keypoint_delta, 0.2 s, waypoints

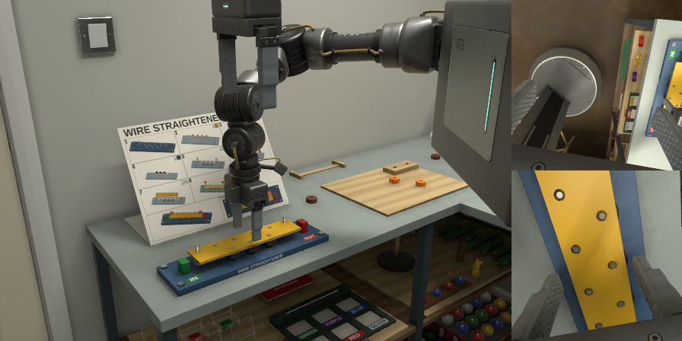R -32 484 976, 0 100 0, 56 0 -83, 68. L -14 112 630, 0 100 0, -43 0 90, 110. Base. Camera 554, -1 33 94, 100 3 0

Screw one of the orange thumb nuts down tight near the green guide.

R513479512508500478491500523 L501500500 B500500500
